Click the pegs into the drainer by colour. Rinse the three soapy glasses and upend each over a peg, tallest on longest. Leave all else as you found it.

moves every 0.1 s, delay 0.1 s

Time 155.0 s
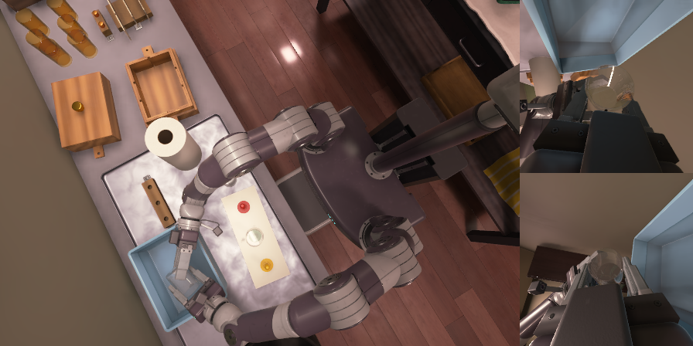C581 R440721207484497401463593503058e486667285 L442721207424549543437459434061e539657209

R501499500500500501490
R501499500500500501490
hold
hold
hold
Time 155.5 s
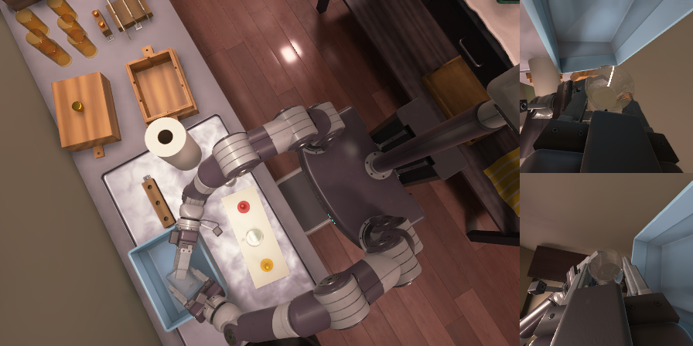C581 R440721207484497401462593503058e486667285 L442721207424549542437459434061e540657209

hold
L502499501500500500533
hold
hold
hold
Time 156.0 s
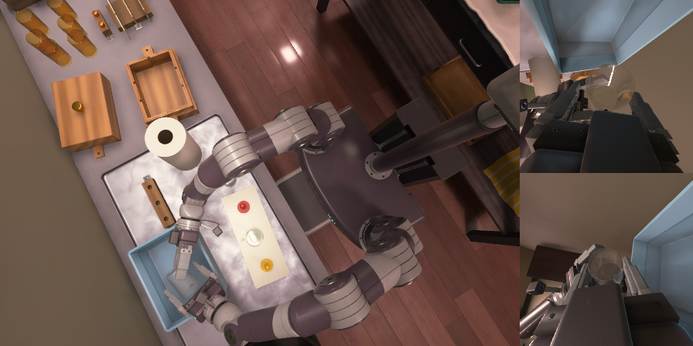C581 R440721207484497401462593503058e486667285 L442721207424549542437459434094e540657209

R502499501501500500500 L506498499
R503501502 L514495497499500499500
R507502502504501501500 L525493494496499498500
R511502501508502503500 L535493491491498496500
R516501500511502506500 L540494489487497494500
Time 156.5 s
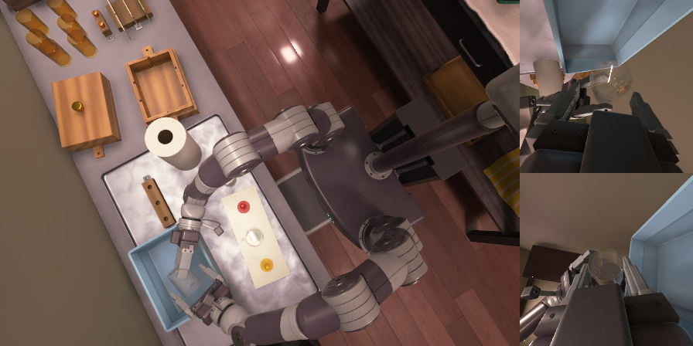C581 R442722207483501401461592508058e486666285 L448719205424552540437458435094e543654209

R519501499513502508500 L538496489484497492500
R520500499514502509500 L533500489483496492500
R520499499514502509500 L530502489482496492500
R521498500514501509500 L529503489482496492500
R523496501513501509500 L528503489482496492500
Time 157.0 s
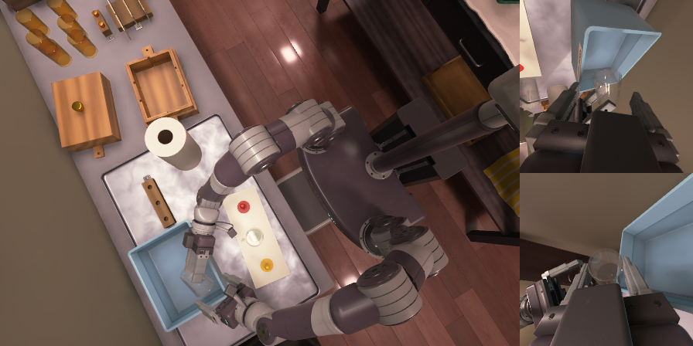C581 R451722207478521405449581530058e496656285 L466719199430569517436448444094e557642216

R526496501513501509500 L528503488482496493500
R529498502512500509500 L528503487481496494500
R531500503512500510500 L528504486481497494500
R532504503513499510500 L528504485481497495500
R533509503513498510500 L528504483481498496500
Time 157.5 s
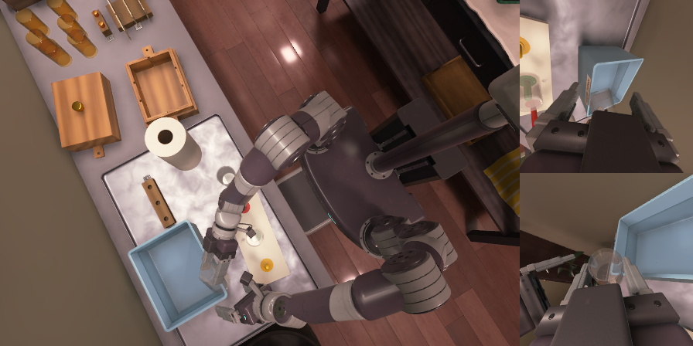C581 R465722207471538412437562547058e510645286 L480721192438577489433439458094e566636222

R534515503513498510500 L530504481480499497500
R534520502514498511500 L532505479480500496500
R534523501514498512500 L533505476481502496500
R535525500514497512500 L534507473482503496500
R537525499515497512500 L535508472482504496500e511504498
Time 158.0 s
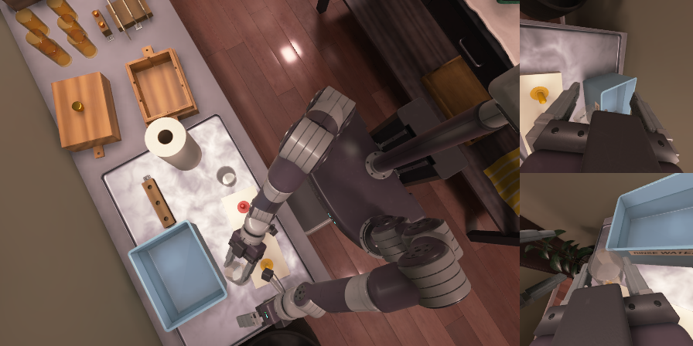C581 R482732208465552422426536557058e521643284 L495723181442573464429433480094e572633225

R539523498515497512500 L536508473484505496500e507501494
R540522497515497511500e513503490 L534509475486506496500e503499491
R535519497513498510500e522507482 L528508480489506497500e503501490
R526514498509499507500e517506484 L520506487492505498500e502502492
R515508500505499504500e510503489 L513503493495503499500e502502495
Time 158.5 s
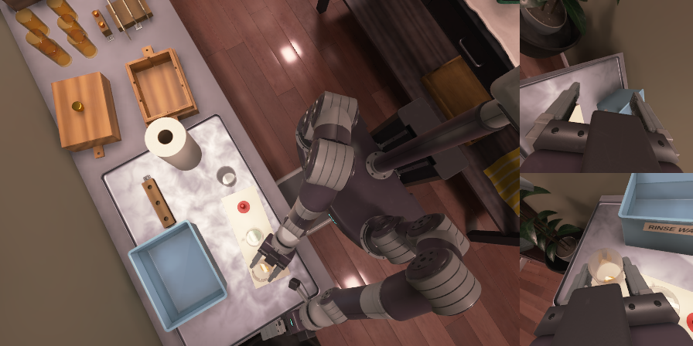C581 R502743206457562434419506559058e533646276 L511728168442566452424435503094e576634223

R506503501 L506501498e501501497
R501500502501500500500
hold
hold
hold
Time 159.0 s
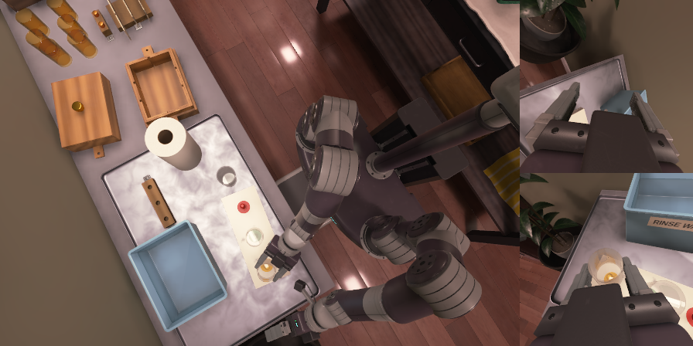C581 R504745205457564436419503558058e535647273 L513728167441565451424436507094e576634221

hold
hold
L499499502
hold
hold
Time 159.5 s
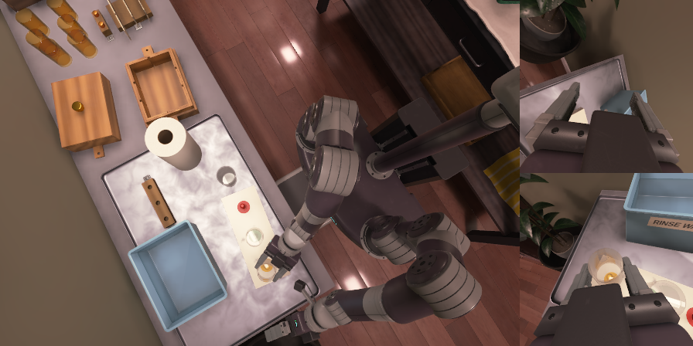C581 R504745205456564436419503558058e535647273 L513728167441565451424436507094e576634222

hold
R502507501500501500500
R503517502500503501500
R502528502500504501500
R502533502500504500500
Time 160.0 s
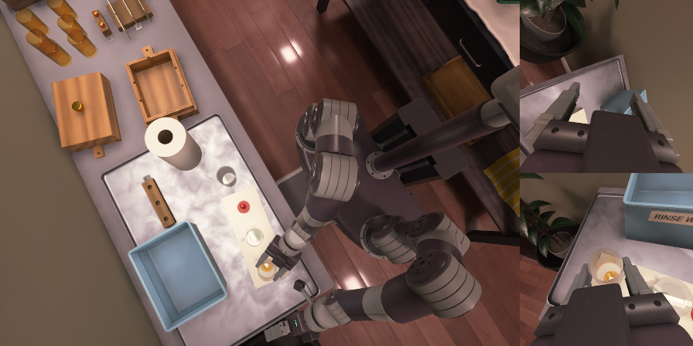C581 R505750205454564438420502560058e536649270 L513728167441565451424436506094e576634222

R501529502500504500500
R501521502499503500500
R501511503
hold
hold
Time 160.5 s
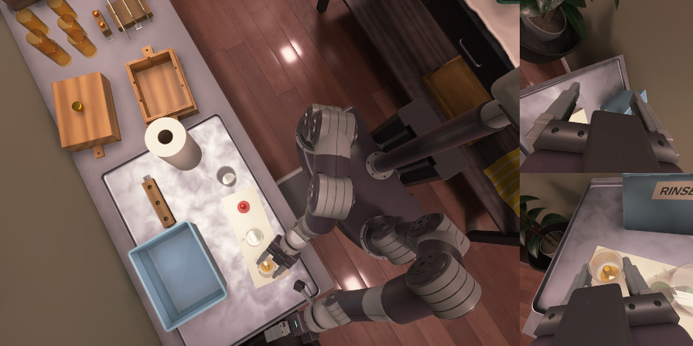C581 R505761205451563439423503564058e536659261 L513728167441565451424436506094e576634222

R500501502
R500501501501500500536
hold
hold
hold
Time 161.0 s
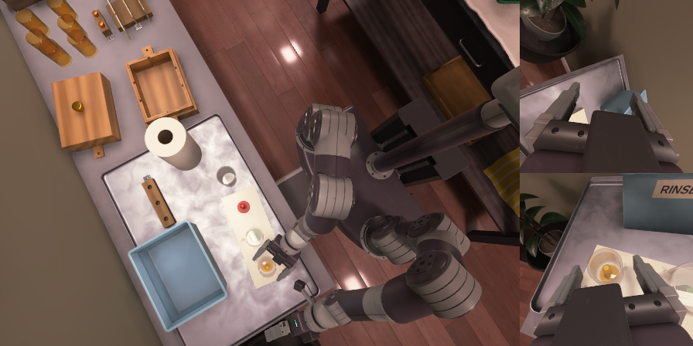C581 R505762205451563440423502564094e536660261 L513728167441565451424436506094e576634221

R501497502
R504491506
R508483510500498500500
R511474515500496499500
R510468520500495499500
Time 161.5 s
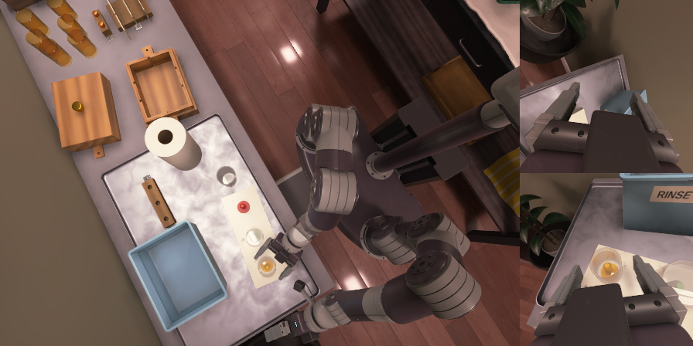C581 R507757208453564439422502563094e537656264 L513728167441565451424436506094e576634221

R504465523499496500500 L500499502
R495466524498497501500 L499500502499501500500
R486472526498497501500 L499501502498502499500
R478480529498498501500 L499502501498503499500
R474488532 L498502501499503499500
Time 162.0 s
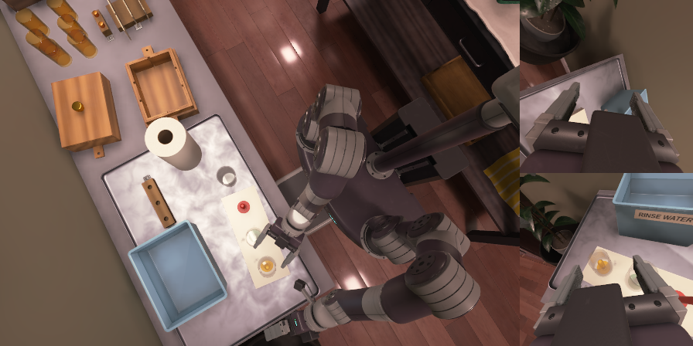C581 R506742220457562434418503557094e537642281 L513729167441564451424436509094e576635221

R472493534499500502500 L498502501499503499500
R472497535 L498502502498503500500
R473498535499500501500 L499502502498503500500
R475500536499501501500 L498501502499503500500
R476500536498501501500 L497501502499503500500
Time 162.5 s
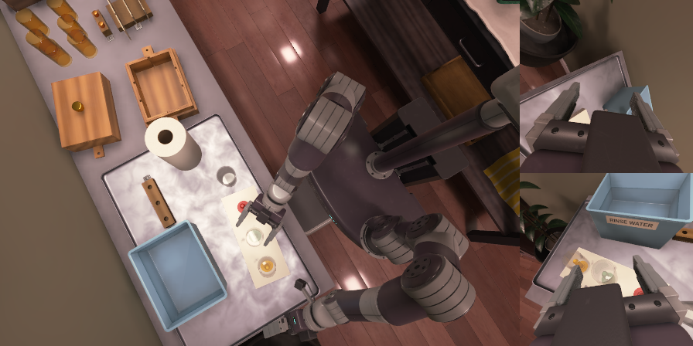C581 R491739237456560433417502556094e530639294 L512730167439564453424437515094e575635220

R477500537 L497501502499503499500
R479500538499501502500 L498501502499503499500
R481499539499502502500 L497501503500503500500
R483498540499502502500 L497501503500503500500
R485498541499502502500 L497501503500503500500
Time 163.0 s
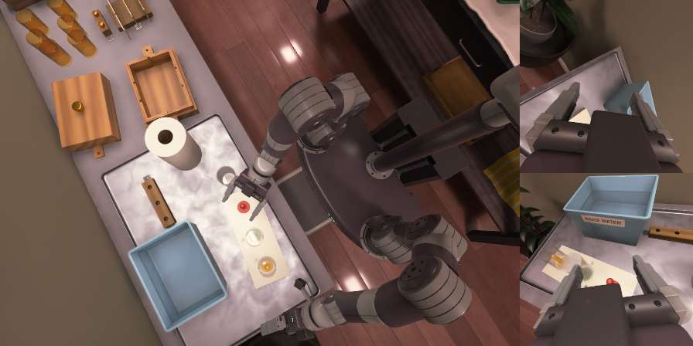C581 R480739257454557432418501557094e522640303 L510731168437564456424438520094e574636218

R488500542499502502500 L497501503500503500500
R491503542500502502500 L497501503499503500500
R493507541500502502500 L496501503499502500500
R496513540500502501500e486513528 L496501503500502500500
R500520537 L496500503500503501500e498502497
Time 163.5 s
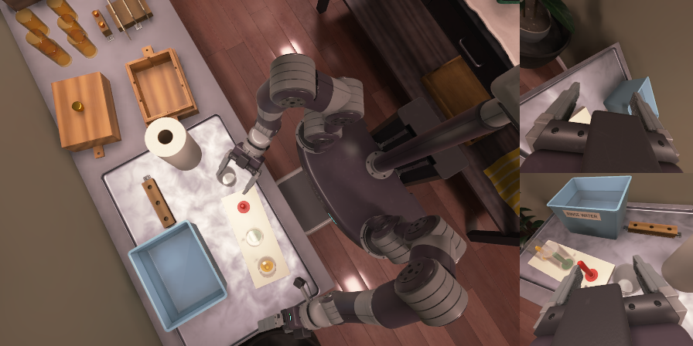C581 R475741279451555433419499559094e515641317 L508732170435563459425438524094e572637218

R505526532500501499500 L497500503500503501500e497501496
R507529527499501498500 L497500502500502500500
R507527520 L497501502500502500500
R506520514500501498500
R505511507
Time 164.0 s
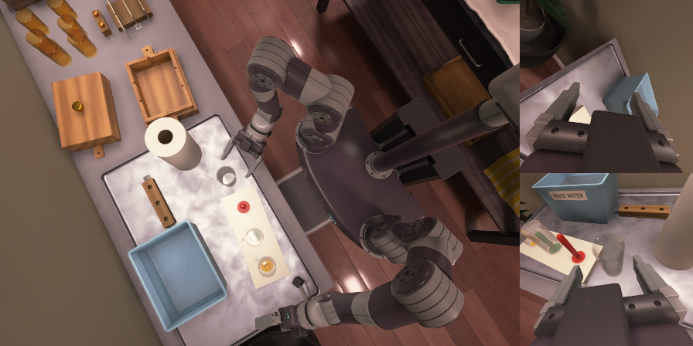C581 R477755294451555432420502560094e505653333 L505733171433563461427438527094e571637216

hold
L501500500
hold
hold
L501499500
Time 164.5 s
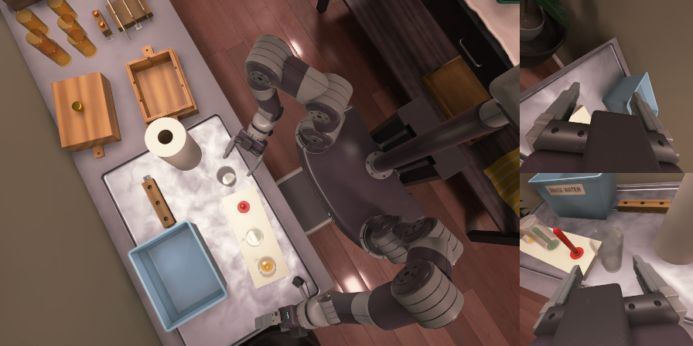C581 R478756295451556433420502560094e504656336 L505733171432563462427438527094e571637216

hold
R499502498
R496506495499499500500
R492511490499498500500
R489515486
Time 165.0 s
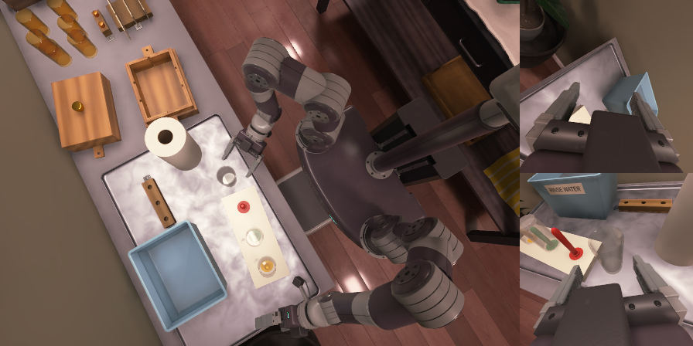C581 R476758293452556432420503559094e502657335 L506733171432563462427438527094e571637216

R488519484500499500500
R489521484
R491519486
R494514490501501501500
R497509494
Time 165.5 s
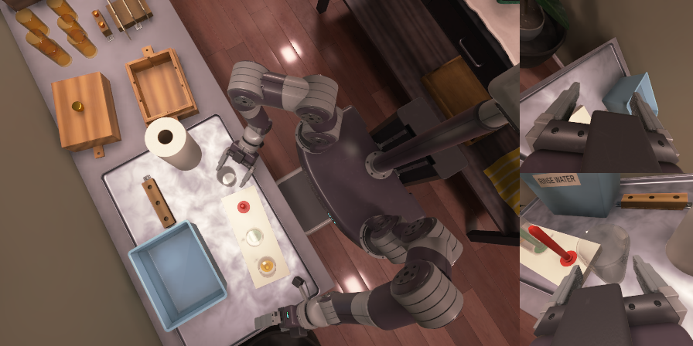C581 R470768285453555431419503558094e492667328 L505733171432563462427438527094e571637216

hold
R501500500
hold
hold
R501499500500500500460
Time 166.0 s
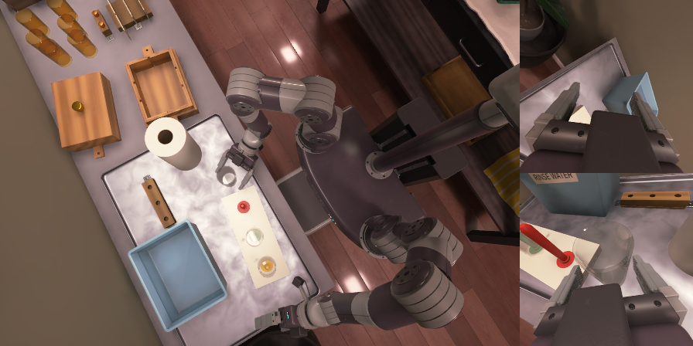C581 R470770284452555432419502559094e491670325 L505733171432563462427438527094e571637216

R501499500500500500460
R501499500500500500460
R501499500500500500460
R501499500500500500490
R501499500500500500490
